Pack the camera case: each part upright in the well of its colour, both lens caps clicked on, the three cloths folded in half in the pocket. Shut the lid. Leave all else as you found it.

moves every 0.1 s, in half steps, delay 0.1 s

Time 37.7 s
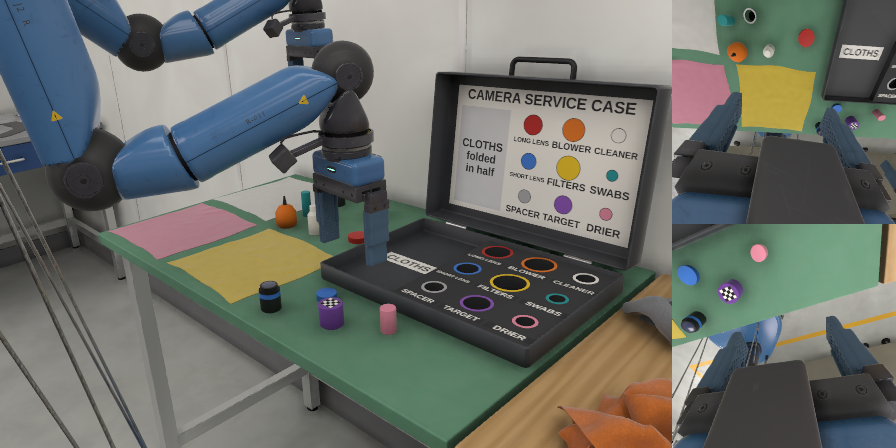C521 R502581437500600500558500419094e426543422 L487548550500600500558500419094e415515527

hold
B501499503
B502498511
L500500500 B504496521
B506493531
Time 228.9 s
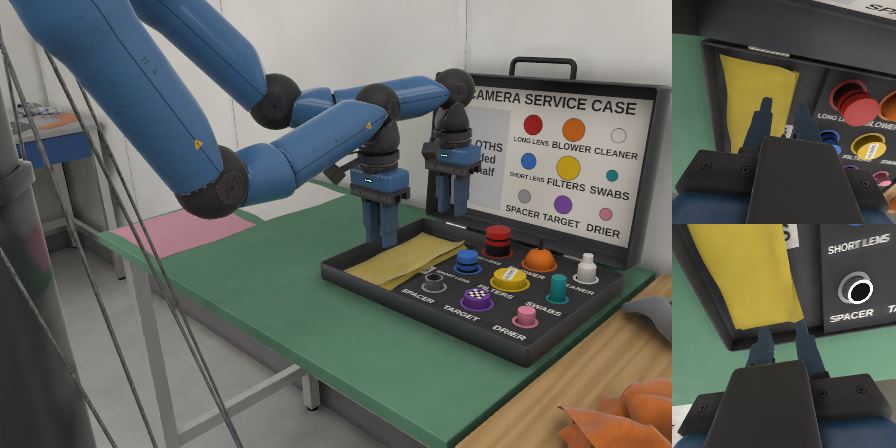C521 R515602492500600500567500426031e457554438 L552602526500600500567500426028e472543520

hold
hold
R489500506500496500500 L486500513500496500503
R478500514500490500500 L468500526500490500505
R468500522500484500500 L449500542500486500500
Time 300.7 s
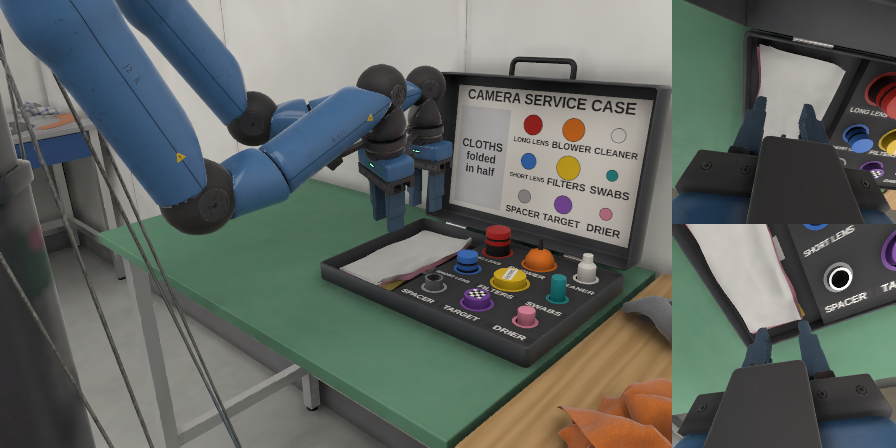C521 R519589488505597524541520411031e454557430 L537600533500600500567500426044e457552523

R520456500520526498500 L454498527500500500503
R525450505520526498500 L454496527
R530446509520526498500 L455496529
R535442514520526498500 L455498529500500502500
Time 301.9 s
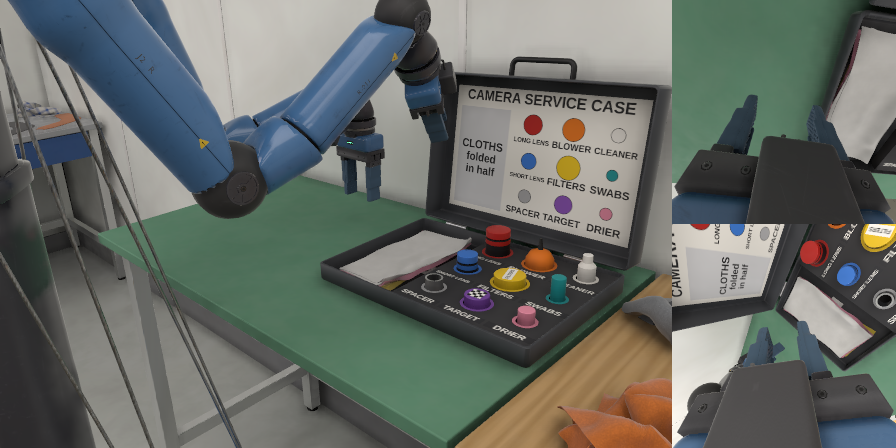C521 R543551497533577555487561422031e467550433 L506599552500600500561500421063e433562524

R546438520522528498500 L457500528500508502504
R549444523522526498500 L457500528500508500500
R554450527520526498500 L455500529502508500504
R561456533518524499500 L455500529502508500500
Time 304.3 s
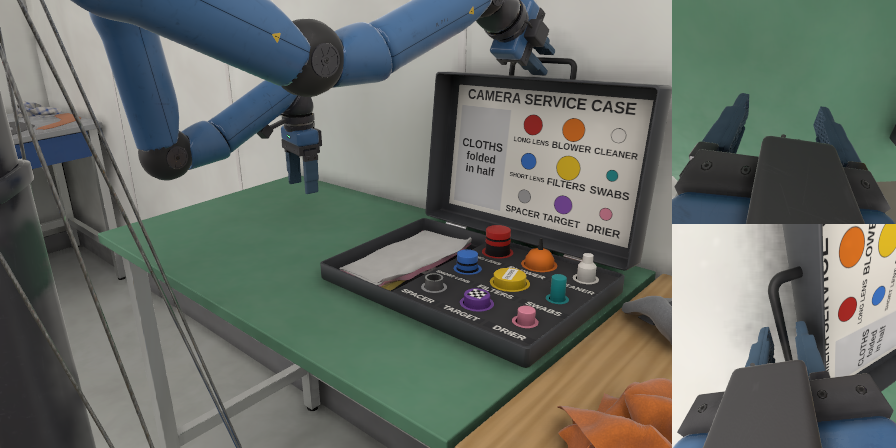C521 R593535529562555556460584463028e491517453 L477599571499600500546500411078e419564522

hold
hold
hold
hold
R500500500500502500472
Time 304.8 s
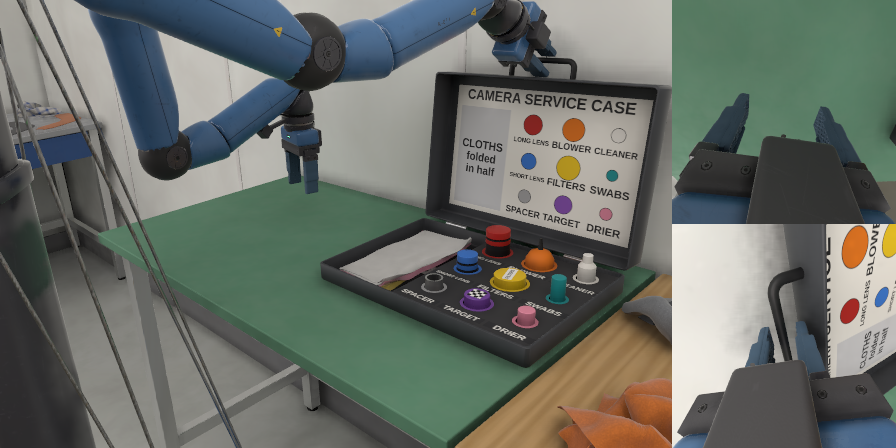C521 R593535530562554556460584463028e491517453 L477599571499600500546500411078e419564522

hold
hold
hold
hold
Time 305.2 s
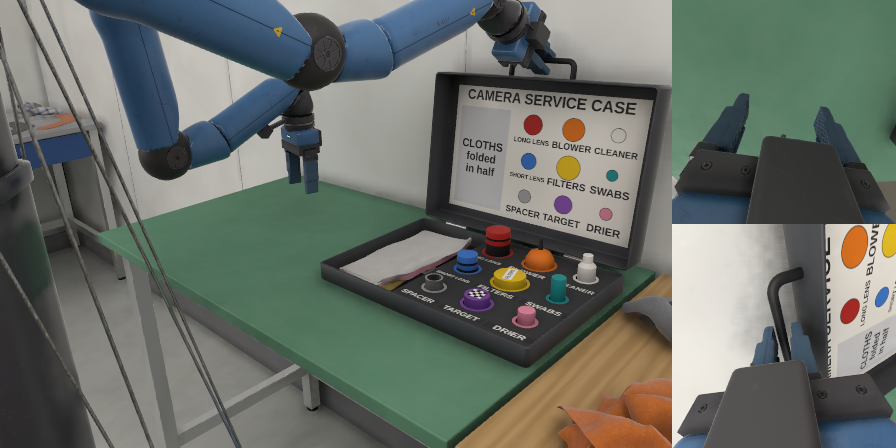C521 R593535530563555556459584464010e491517453 L477599571499600500546500411078e419564522

hold
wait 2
R493496493500498500500
R485494486500498502500
R475492476498498502500
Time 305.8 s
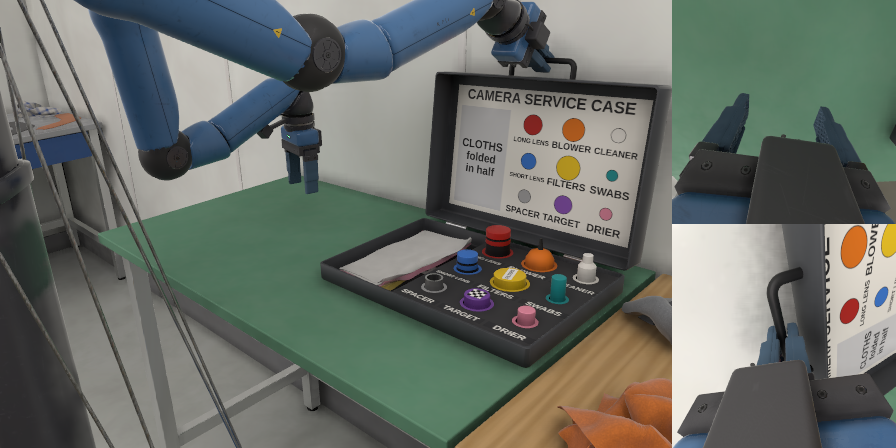C521 R592535529562555556459584464010e490519452 L477600571499600500546500411078e419564522

R466490470496498503500 L498498498
R464492468496500503500
R466494470494500503500
R466494470494500503500
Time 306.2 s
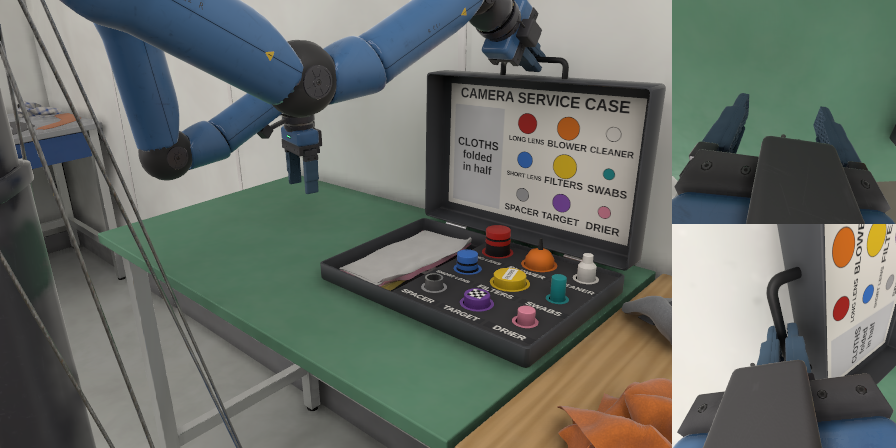C521 R586534523561557556458582462010e486527449 L477599571499600500546500411078e419564522

R466494470494500503500
R465496468496500503500
R464498468496500503500
R464498468494500503500
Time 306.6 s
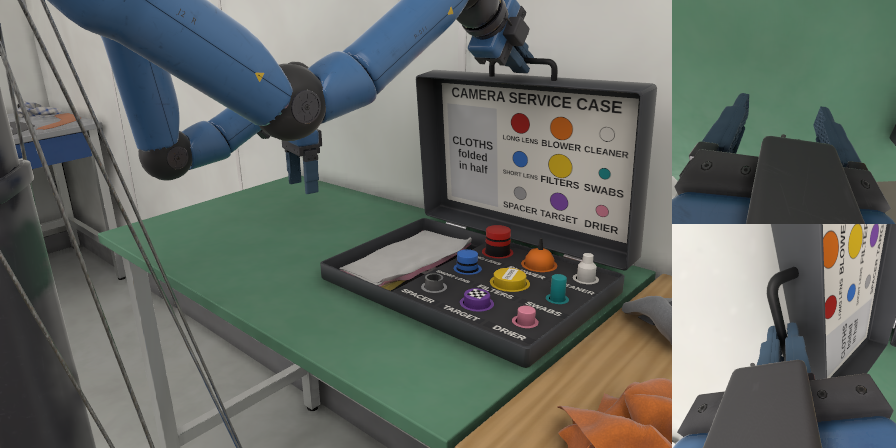C521 R578534516559559555456580460010e482534445 L477600571499600500546500411078e419564522

R464500470496500503500
R466502470
R464502470498500500500
R464504470496500503500
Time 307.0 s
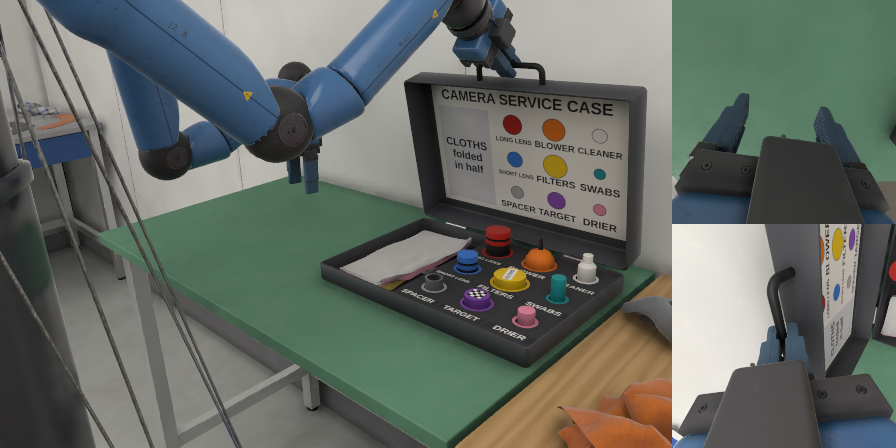C521 R571534509558561554455579459010e477540442 L477599571499600500546500411078e419564522

R464506470
R464506470
R466508472498500502500
R471506477
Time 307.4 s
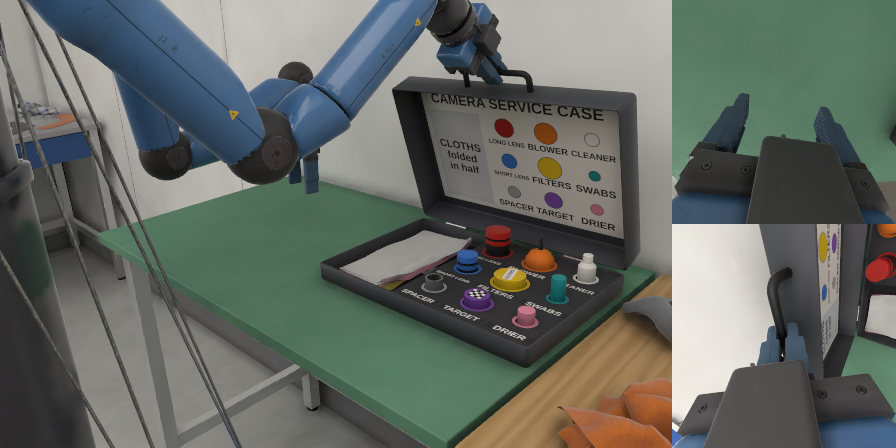C521 R563537502558563553454578458010e472545438 L477599571499600500546500411078e419564522

R479504484
R488500492498500500500
hold
hold
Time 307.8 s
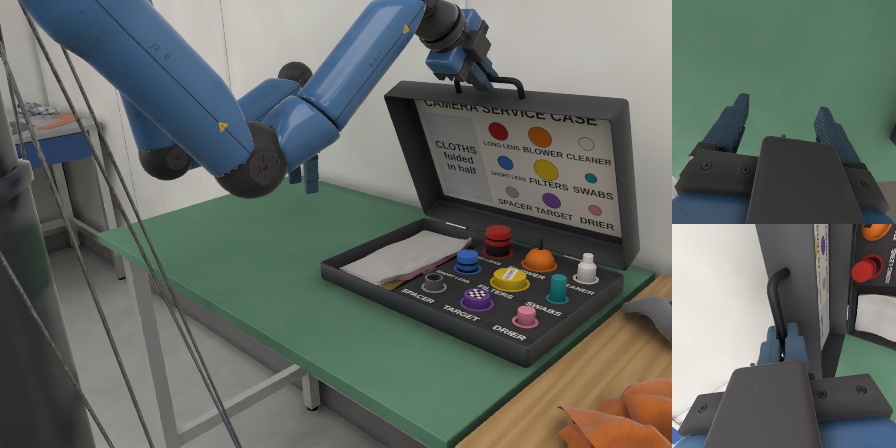C521 R561538500557563552453578458010e471547436 L477599571499600500546501411078e419564522

R489500494
R479504488
R470510481498500500500
R465512476
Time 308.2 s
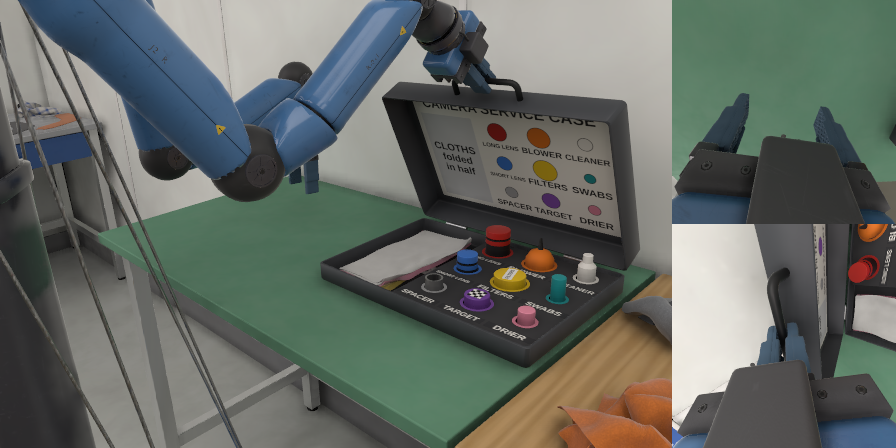C521 R558539498558563552453578458010e468549434 L477599571499600500546501411078e419564522

R463516474498500502500
R465516476
R465518476500500500500
R465518476
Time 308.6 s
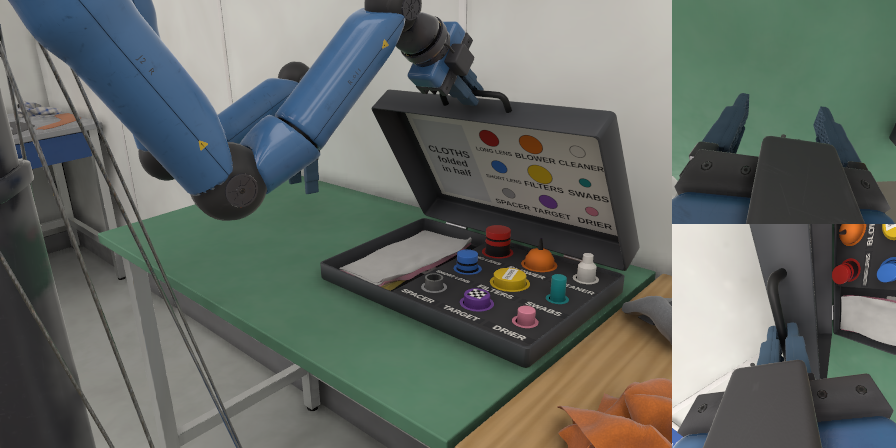C521 R552542492558564551453577457010e461554430 L477599571499600500546501411078e419564522

R465520476502498500500
R465522478
R465522478502500500500
R468524480502500498500
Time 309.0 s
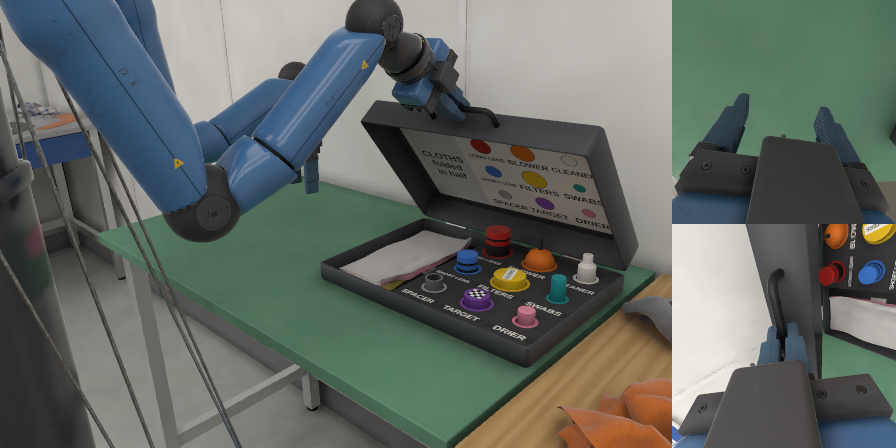C521 R546547486558562552454578458010e453558424 L477599571499600500546501411078e419564522

R468524480
R468526480502498500500
R468526482504498499500
R468528482
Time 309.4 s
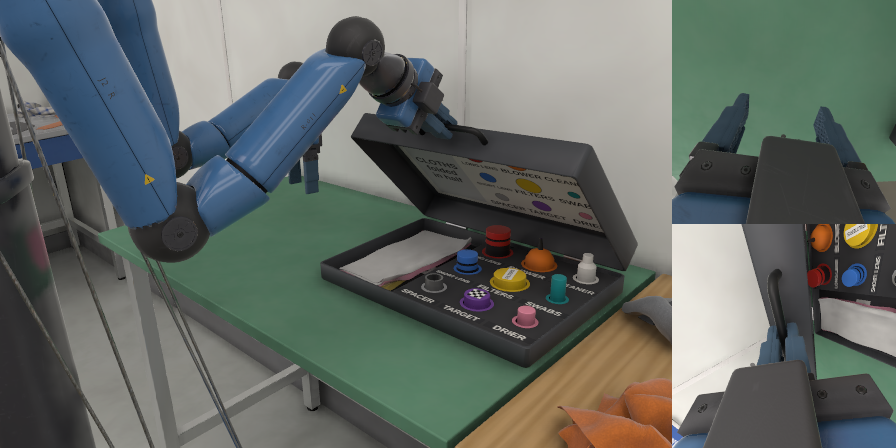C521 R539554480560560553456580460010e443562419 L477599571499600500546501411078e419564522

R470530481502500500500
R470530481504500497500
R470532483
R471532485504498497500
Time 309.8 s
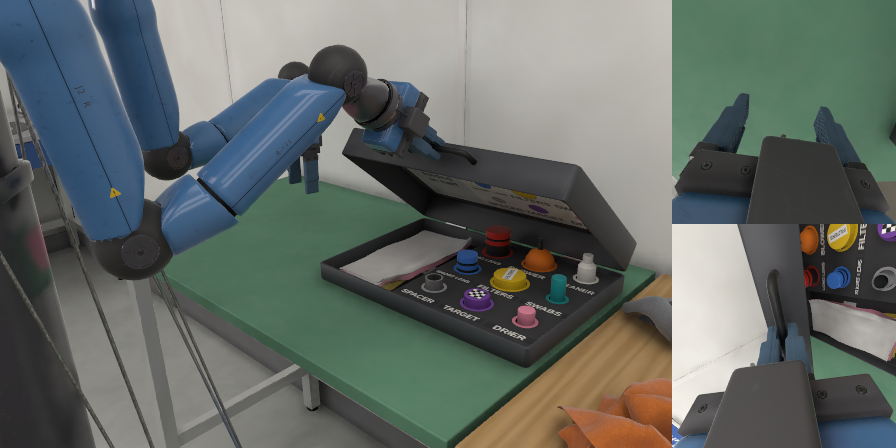C521 R535560476561558554457582461010e433564414 L477599571499600500546501411078e419564522

R473534485504498497500
R473534485504498499500
R473536487504500499500
R475536486504500497500
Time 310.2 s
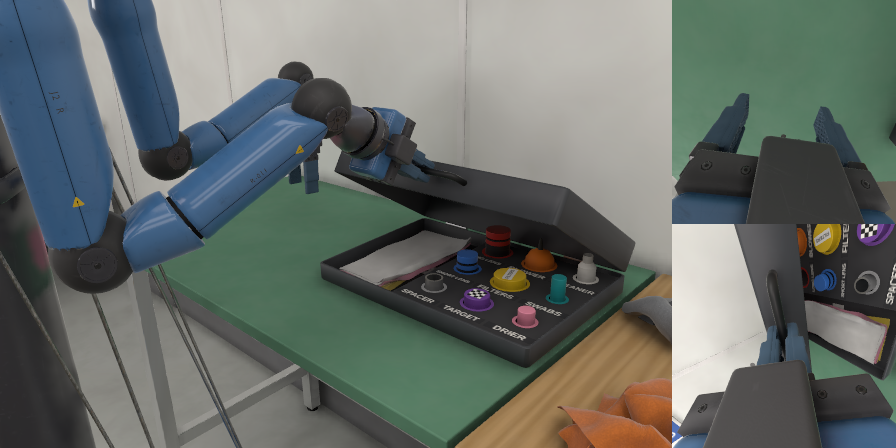C521 R530567472563555556460584463010e424564409 L477599571499600500546501411078e419564522

R475538486
R475540488504498499500
R478540490504498497500
R478540490504500497500
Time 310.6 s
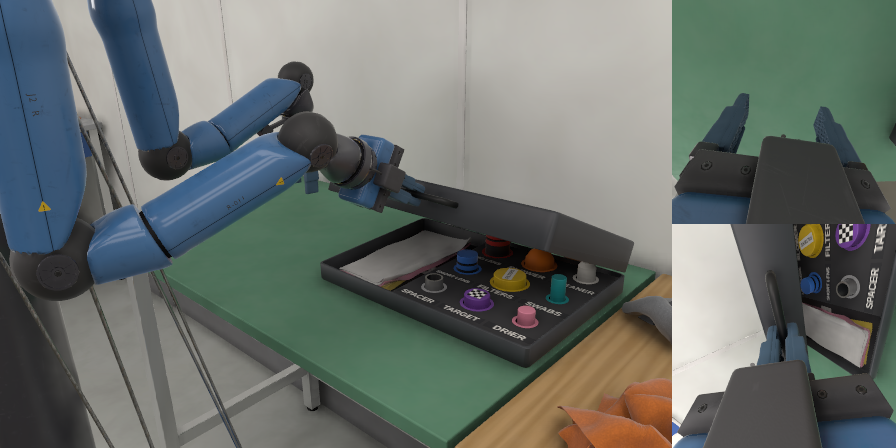C521 R526575468564551557462586465010e415564406 L477599571499600500546501411078e419564522

R478542492504500499500
R480542492504498499500
R480542493
R482544493502498500500
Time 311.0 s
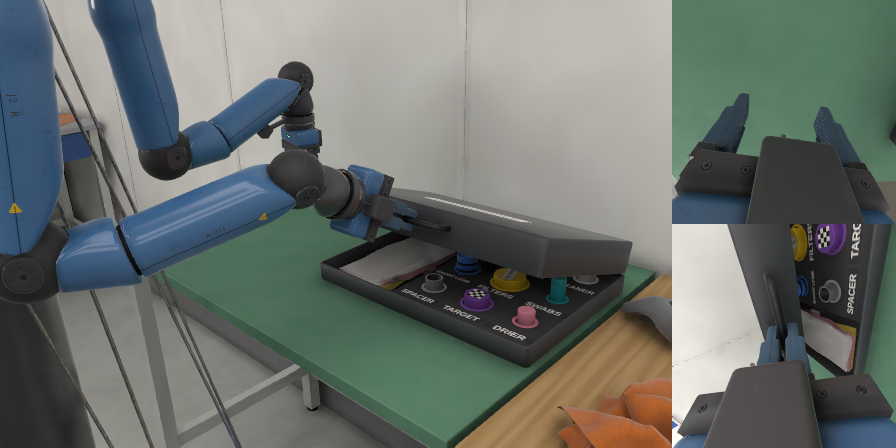C521 R523584465565548558464588467010e409563404 L477599571499600500546501411078e419564522

R483544495504498499500
R483544495504500499500
R487536496
R490526500
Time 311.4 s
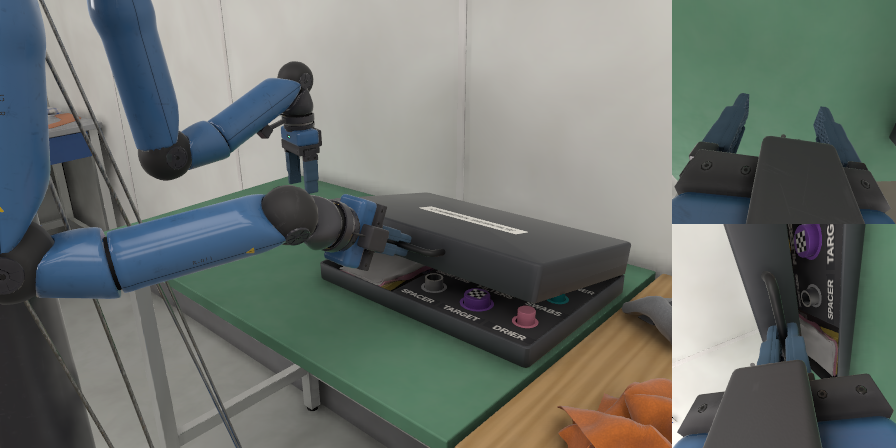C521 R521593463567546559466589469010e406562403 L477599571499600500546501411078e419564522

R492514501500498502500
R493508503
hold
hold
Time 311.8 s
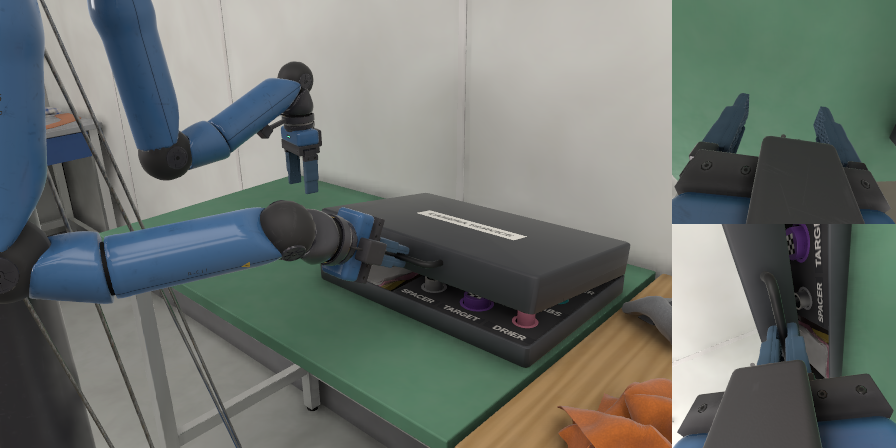C521 R520595463567546559467589469010e405562403 L477599571499600500546501411078e419564522

hold
R493506505
R491510508503498504500
R491512508
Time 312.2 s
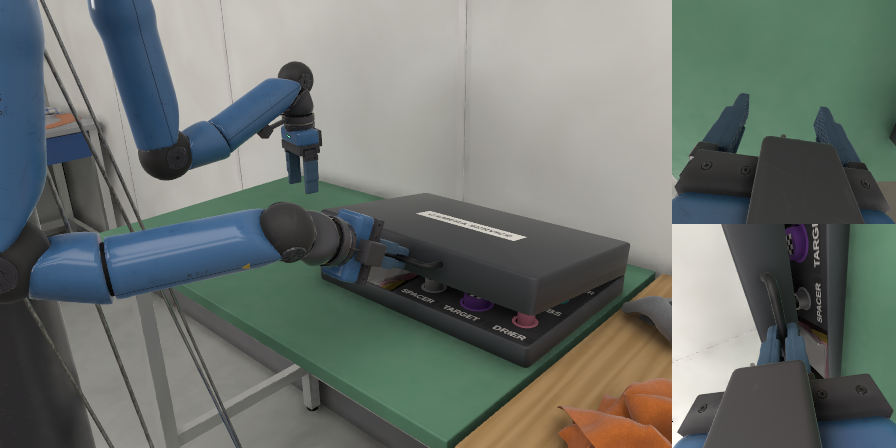C521 R520596463567545559467589469010e405562403 L477599571499600500546501411078e419564522

R491514506
R491514506503498504500
R491514506
R491514506
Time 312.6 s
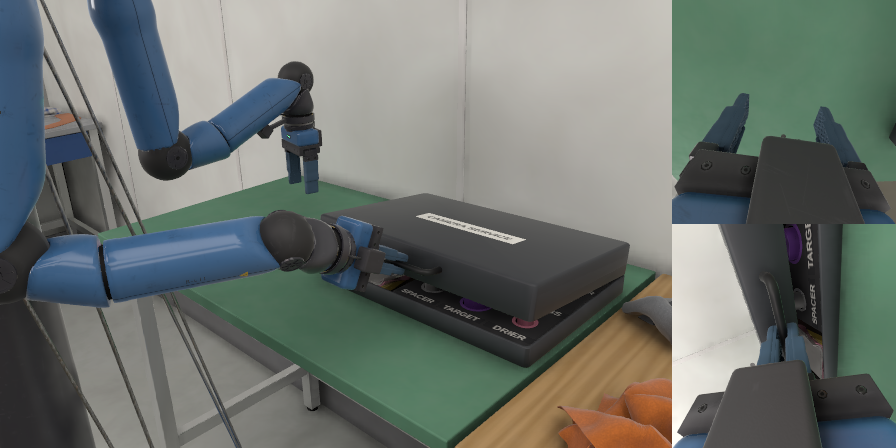C521 R520599462567545559467589470010e405562403 L477599571499600500546501411078e419564522

R491514508503496504500
R493514507
R493512507502498502500
R493512507
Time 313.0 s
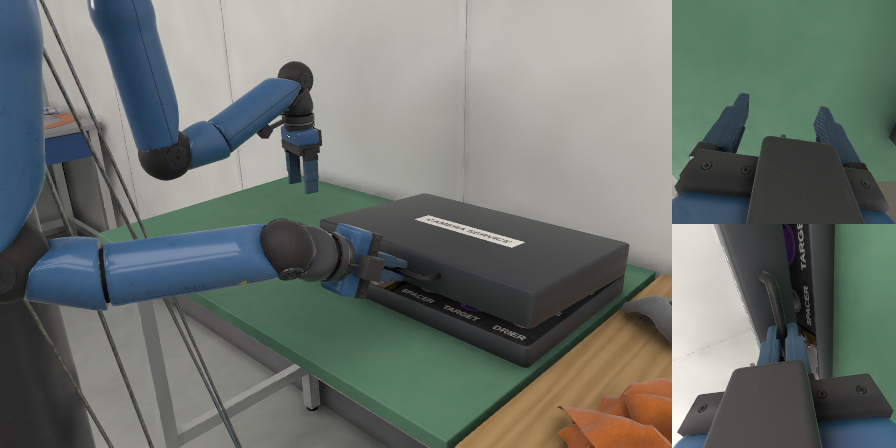C521 R519601462567544560468590470010e405562403 L477599571499600500546501411078e419564522

R493514507
R493514507503498504500
R493512507
R493512507502498502500
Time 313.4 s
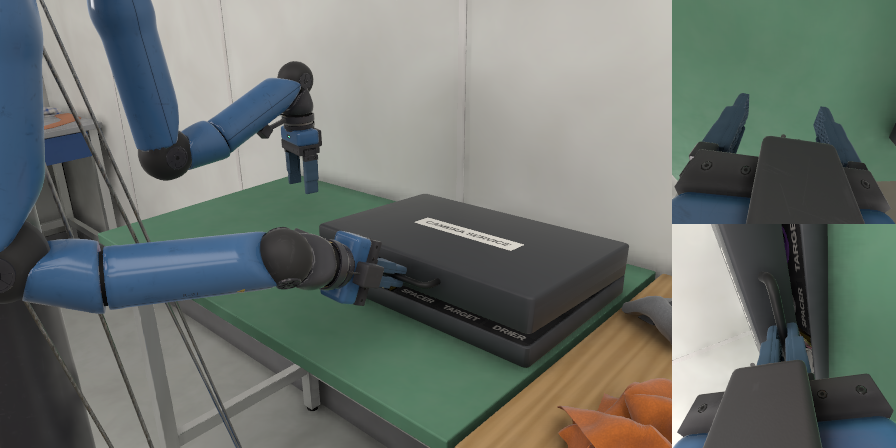C521 R519603462567544560468590470010e405562403 L477599571499600500546501411078e419564522

R493514507
R493514507
R493512507
R493514507503498504500
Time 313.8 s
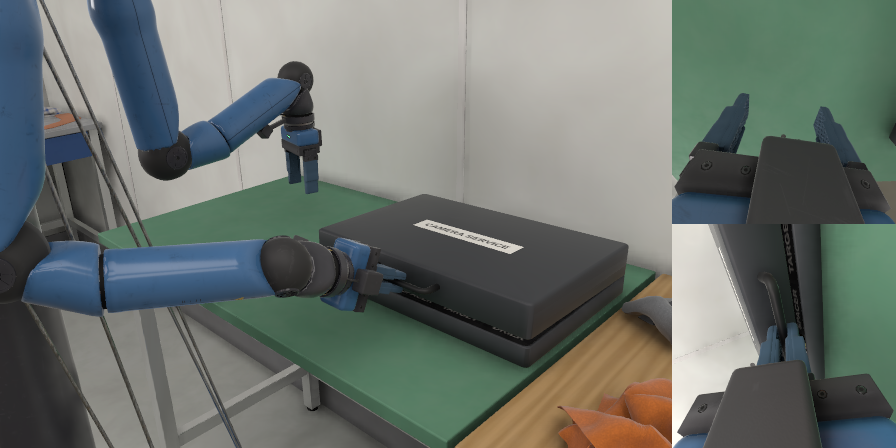C521 R519606462567543560469590471010e405562403 L477599571499600500546501411078e419564522

R493514507
R493514507
R493514507
R493514507502498502500
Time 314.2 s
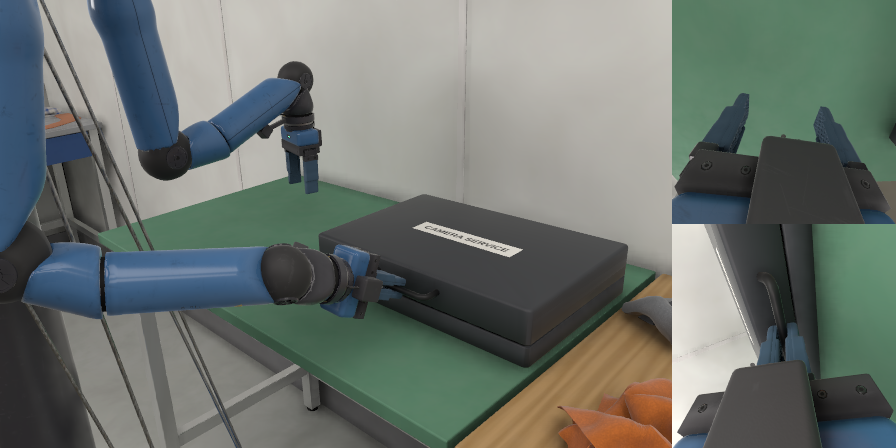C521 R519608461568543560469591471010e405562403 L477599571499600500546501411078e419564522

R493514507
R493518507
R498498502498500500500
hold
